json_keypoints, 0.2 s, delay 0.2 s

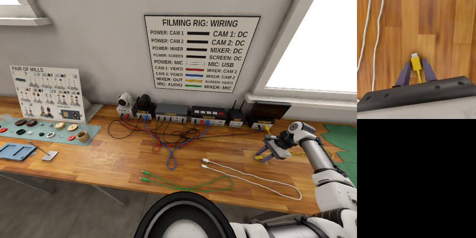R 622 -399 865, -8 33 -94, 97 23 0, 32. Base. Camera 251 10 1466, 71 8 -70, 12 -99 0
{"arm": {"points": [631.9, -438.1, 977.7, 597.2, -404.9, 864.8, 647.5, -393.1, 864.6]}, "base": [0.0, 0.0, 0.000]}

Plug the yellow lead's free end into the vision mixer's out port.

{"arm": {"points": [633.3, -437.8, 975.0, 612.7, -401.3, 862.1, 632.2, -396.5, 861.8]}}
